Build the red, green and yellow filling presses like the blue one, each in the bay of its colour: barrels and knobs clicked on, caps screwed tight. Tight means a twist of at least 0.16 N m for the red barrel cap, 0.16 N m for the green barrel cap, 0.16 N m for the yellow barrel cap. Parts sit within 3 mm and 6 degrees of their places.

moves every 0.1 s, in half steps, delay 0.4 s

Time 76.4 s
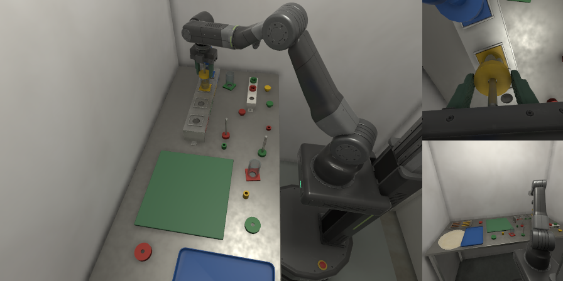C552 R492668481500600500591500458053e554582417

R503498496500584500500
R503498496500582500500
R503498496500572500500
R503496496500560500500
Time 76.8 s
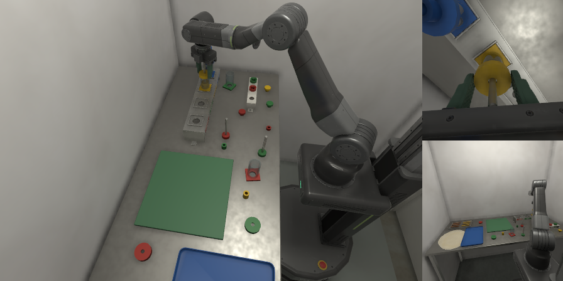C552 R492668481500600500564500423053e554582417

R503496496500536500500
hold
hold
R503498496500504500517
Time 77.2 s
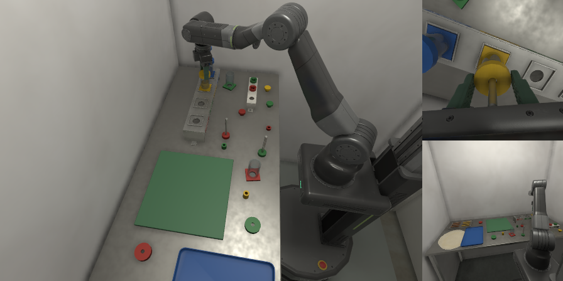C552 R492668481500600500518500402054e554582417

hold
hold
R500498498
R500496500500500500500
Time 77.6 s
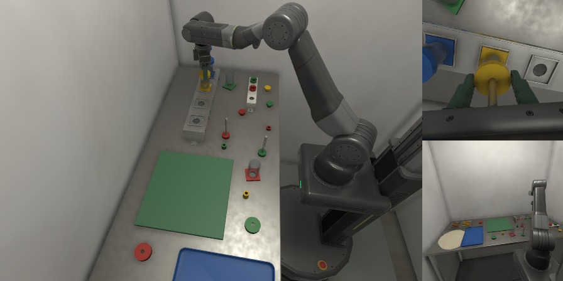C552 R492668481500600500513500401053e554582417

R500482498
R502462498
R503436496
R503418496
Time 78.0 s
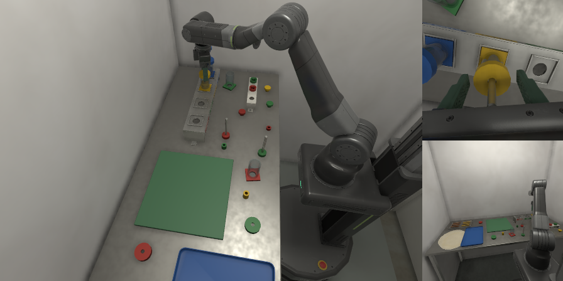C552 R492668481500600500512500401071e554582417

R505416487
R509430475500500500495
R512454457500494500500
R517478440500488500500
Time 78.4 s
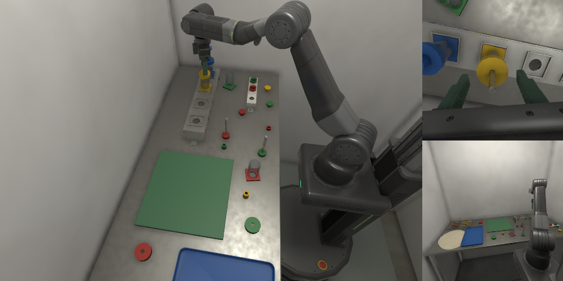C552 R492656481500600500512500401071e556579415

R523496421500484500495
R527506407500478500500
R532516394500470500495
R536524385500462500500
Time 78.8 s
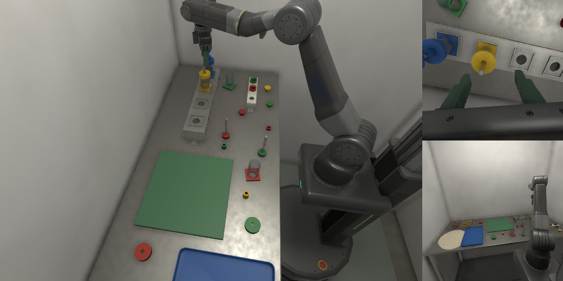C552 R494646472500600500516500401066e561572409

R537528379498458500495
R535530378498456500500
R534532380500452500495
R536532381500450500500
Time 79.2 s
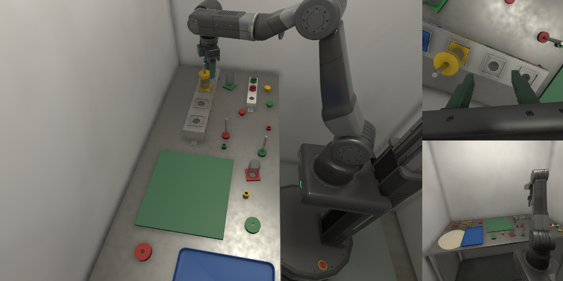C552 R501649450500600500537500407056e570562396

R537530379500450500497
R536530381498450500500
R536530381498448500500
R536530381498448500500
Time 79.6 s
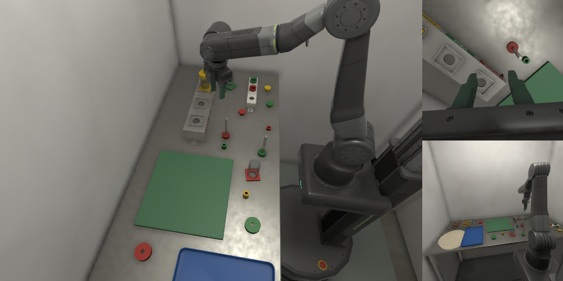C552 R508657424500600500567500426046e580556384

R536530381500450500500
R534532382500454500500
R534532382498456500500
R534532380498458500500
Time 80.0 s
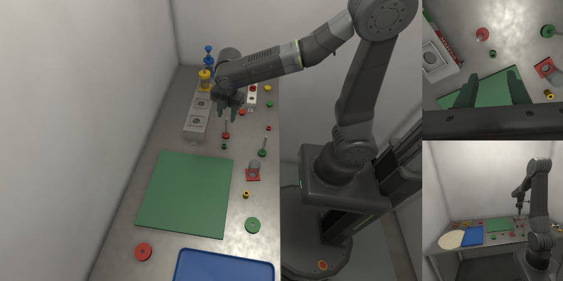C552 R517664395500600500592500462043e588552374

R534532380498462500500
R534532382498466500500
R530540394498474500500
R525548409498484500500
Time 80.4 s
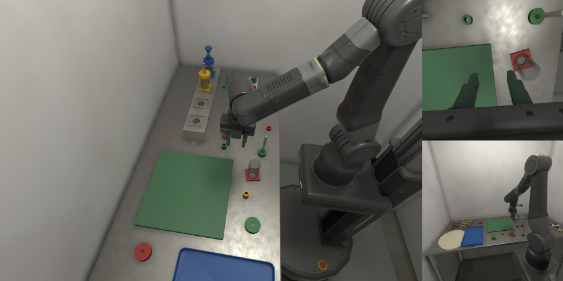C552 R523671372500600501600500490043e593551367

R515558442498492500500
R507562473
R501554492
R500540498
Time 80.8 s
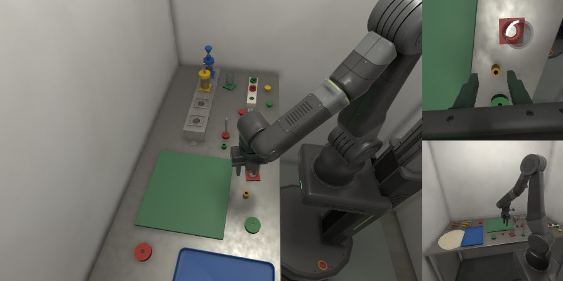C552 R530679349500600501599500511043e591552359

R500522500
hold
hold
hold
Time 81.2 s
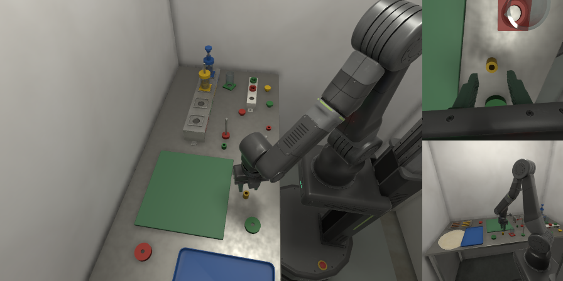C552 R531692346500600500599500512043e582556353

hold
R500498502
R499500504
hold
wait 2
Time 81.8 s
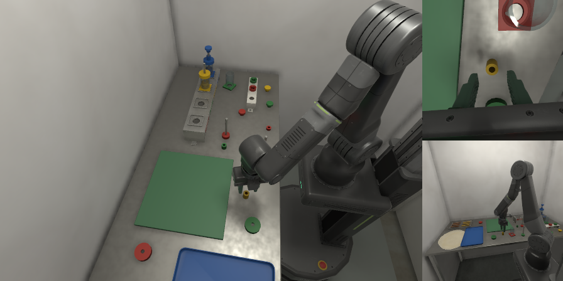C552 R531692346500600500599500512043e581556353

R502510502
R502522502
R502534502
R500538500
R500534500
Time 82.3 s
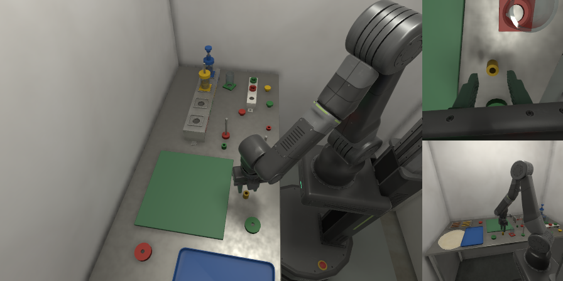C552 R531692346500600500599500511043e580557353

R502524500
R504512503
hold
hold
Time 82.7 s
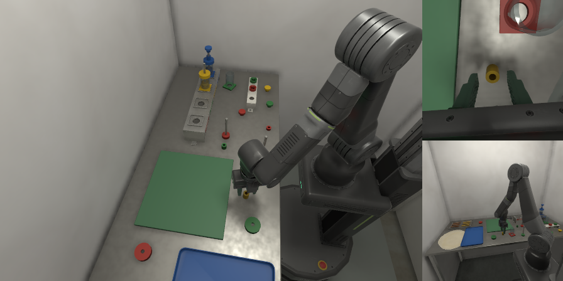C552 R531700346500600500599500511043e574560350

R500498500500500500460
R500498500500500500460
R500500500500500500460
hold
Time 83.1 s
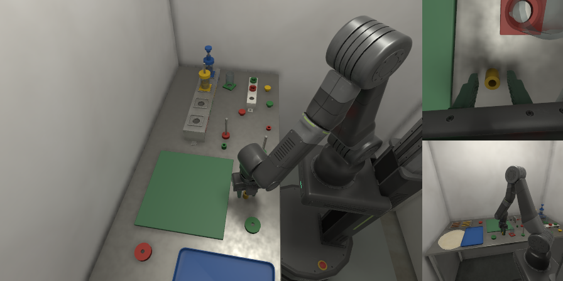C552 R531702346500600500599500511043e572561349

hold
R502498502500500500478
hold
hold
R502500500
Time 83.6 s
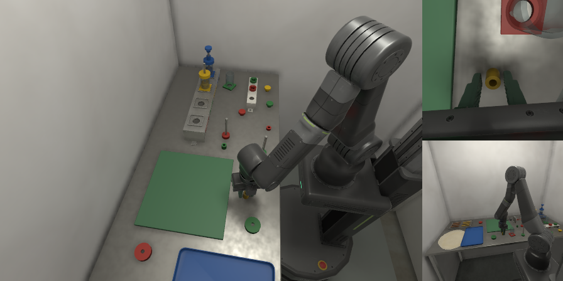C552 R531702346500600500599500511021e572561349

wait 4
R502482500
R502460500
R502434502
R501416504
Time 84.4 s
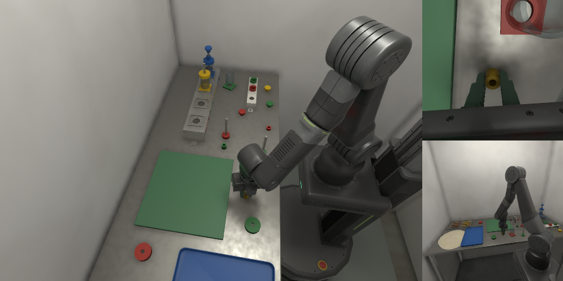C552 R531702346501600500599499511021e572561349

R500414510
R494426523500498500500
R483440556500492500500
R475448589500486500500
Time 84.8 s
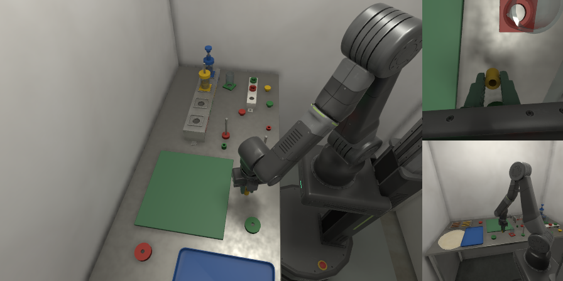C552 R531689346500600500599500512022e583555354

R469458610500480500500
R466464620502472500500
R464468626502466500500
R466470626502464500500
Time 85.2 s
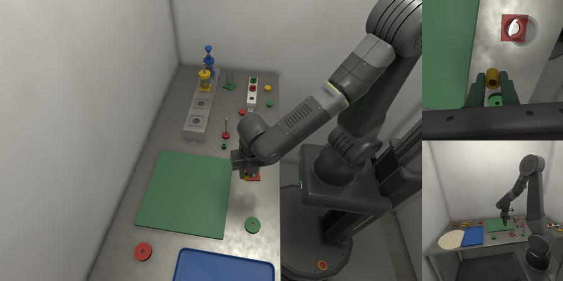C552 R527675358500600499599500517021e593551363

R466470626502462500500
R465468624502460500500
R465468624502456500500
R464470626502456500500
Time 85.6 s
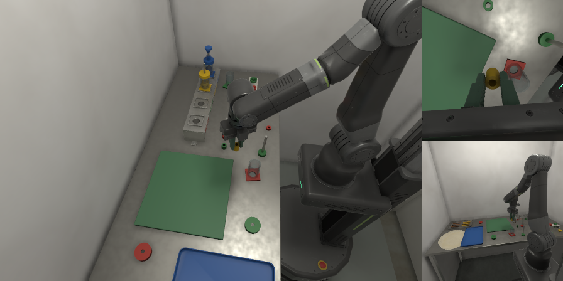C552 R519667387500600499590500543021e591552370

R464470626502456500500
R465468624502456500500
R465468624502456500500
R465468622502458500500
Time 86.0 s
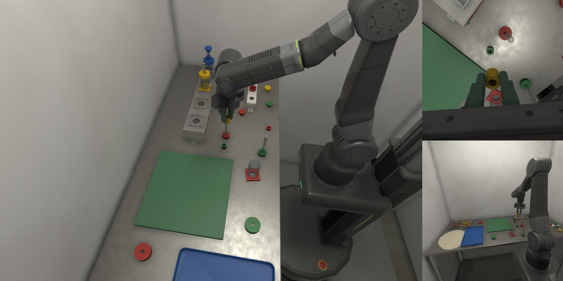C552 R511660414500600499573501569021e584554379

R467468622502460500500
R467468622502462500500
R467468622502466500500
R466468618502470500500
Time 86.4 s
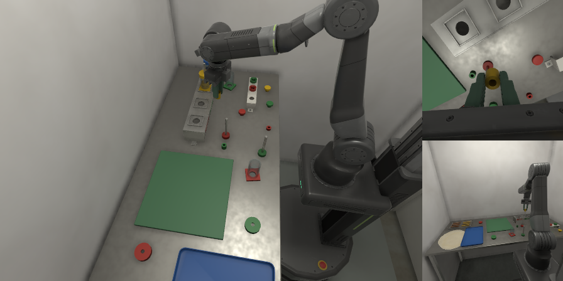C552 R504654437500600499550500587021e575559390

R470470608502474500500
R474474595502480500500
R483480570500490502500
R488486543500496502500
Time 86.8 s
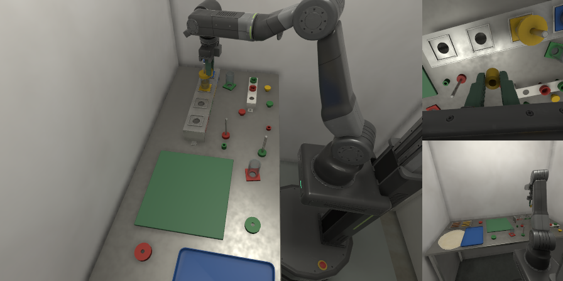C552 R497647464500600500526500597021e564568404

R494492519
hold
hold
hold
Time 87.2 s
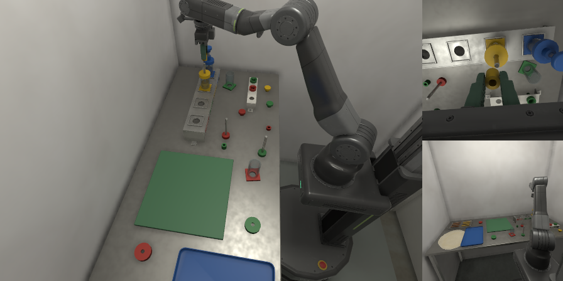C552 R492643481500600499517501599021e557578414

hold
hold
R503496494
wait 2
R501498496
hold
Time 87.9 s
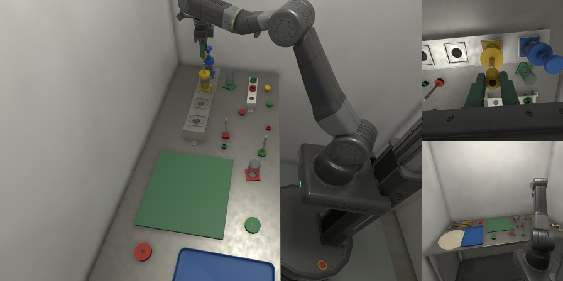C552 R492643481500600500517500599021e557578415

R501500496
R502516498
R503530496
R503528496
R501518496
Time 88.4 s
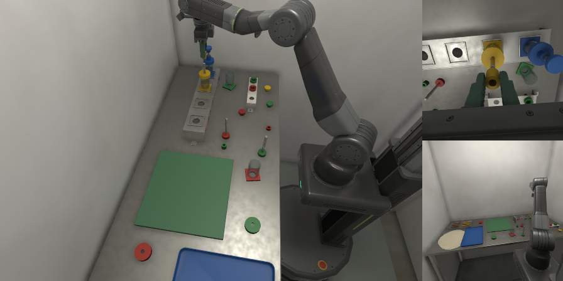C552 R492643481500600500517500599021e557578415

R502514498
R502516498
R502522498
R501528496
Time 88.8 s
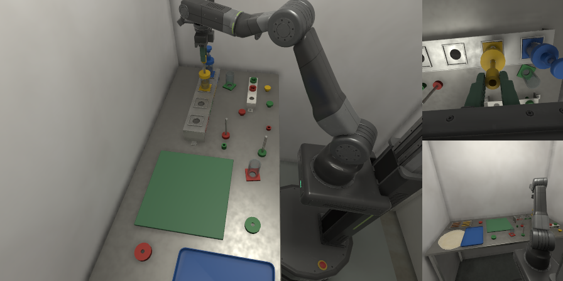C552 R492649481500600500517500599021e557578415

R501538496
R502542498
R502536498
R502524498
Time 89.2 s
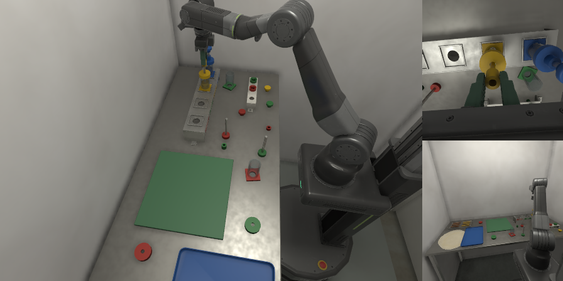C552 R492654481500600500517500599021e556579415

R503512496
hold
hold
R500498498500500500517
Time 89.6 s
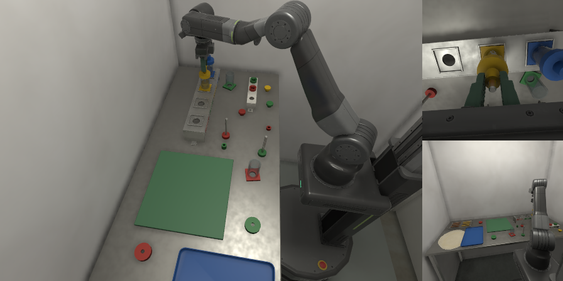C552 R492662481500600500517500599021e555580416

hold
hold
hold
R503488496
R503472496
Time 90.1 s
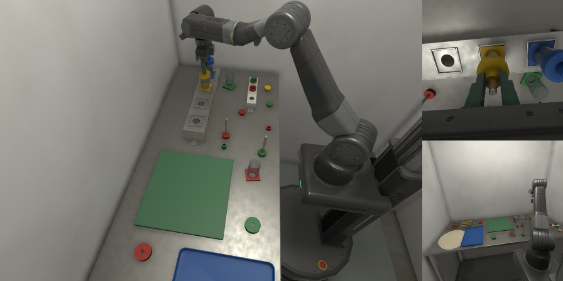C552 R492662481500600500517500599033e555581416

R502454498
R506438499
R526448503500500500516
R556478506
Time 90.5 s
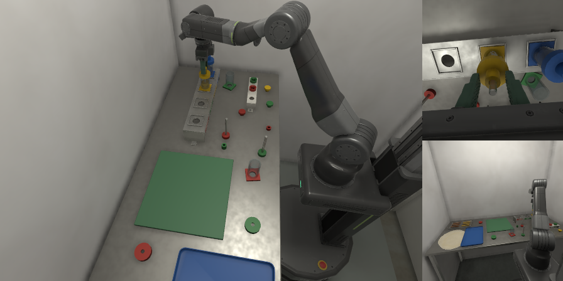C552 R492661481500600500517500599038e555580416

R583510513
R603534517
R614548519
R616552520502498498500
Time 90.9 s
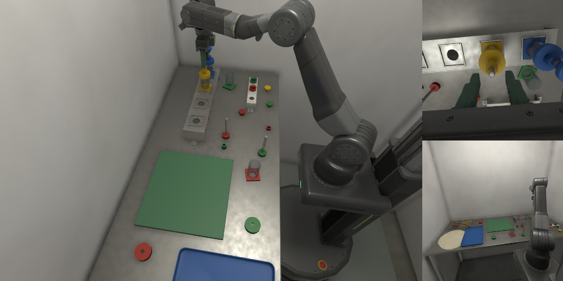C552 R496651481500600500517500599038e560576415

R617554518
R617554518500498500500
R618554520
R618552520
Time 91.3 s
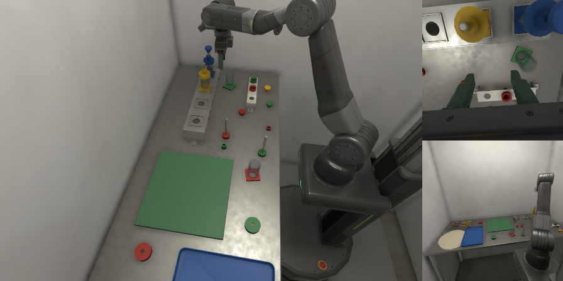C552 R518659486500600500516500599054e572569415

R616554520
R614556519
R605560515500498498500
R589564513
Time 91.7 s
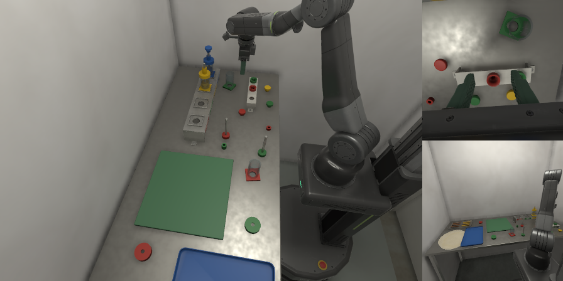C552 R543671490499600500515500599054e581566419

R559560509
R528548505
R508530499
R502512498
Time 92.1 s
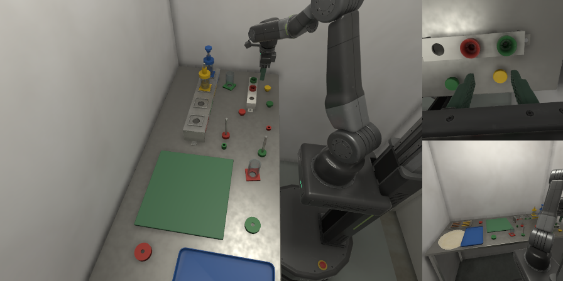C552 R567684495500600500514500599054e588568426

hold
hold
hold
R500508498
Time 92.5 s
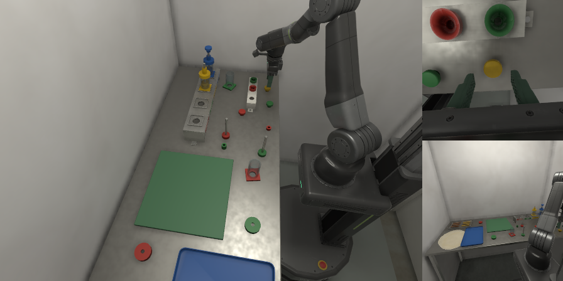C552 R572693496500600500514500599054e588571430

R500522498
R500534498
R500538498
R500534498
R500526498
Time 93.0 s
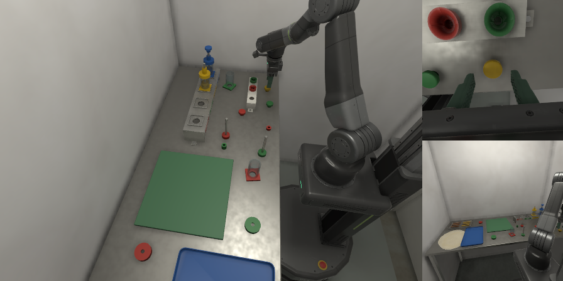C552 R572695496500600500514500599054e587572431

hold
R500502498
hold
R500498498500500500460
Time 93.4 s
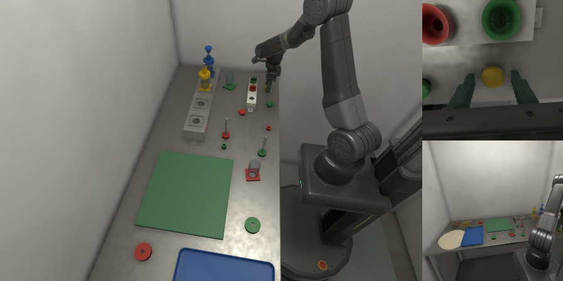C552 R572703496500600500514500599054e585575435

R502498498500500500460
R502498498500500500460
hold
R500498498502500500460
R500500498502500500490
R500500498500500500490
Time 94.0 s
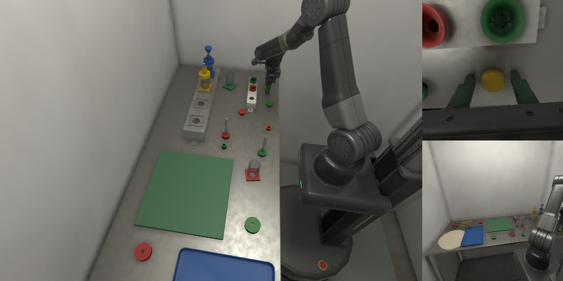C552 R572704496500600500514500599048e585576436

R500500498500500500490
hold
hold
hold
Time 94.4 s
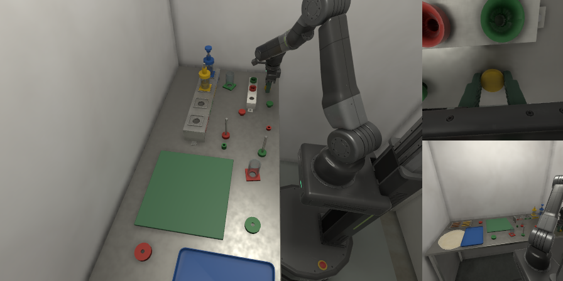C552 R572704496500600501514499599032e585576435

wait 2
R500482498
R500462498
R500436498
R498420498
R481418494
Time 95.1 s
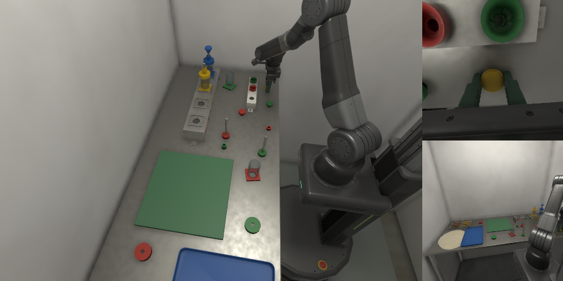C552 R572703496500600500514500599032e585575435

R459424490
R428430484
R402434480
R388440477500502500500
